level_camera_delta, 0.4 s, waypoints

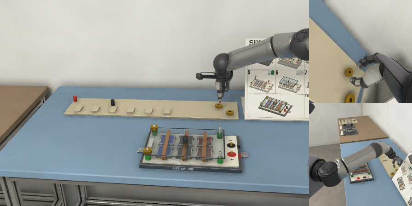R 223 637 1296, 0 100 1, 22 -1 97, 34, tips 12 16 104, 20 62 105, 5 62 105, -8 34 55. Base. Camera 694, -2 45 89, 100 5 0

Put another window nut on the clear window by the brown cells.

R496534503501500500501t500500500i500501500r500500499 B500500500
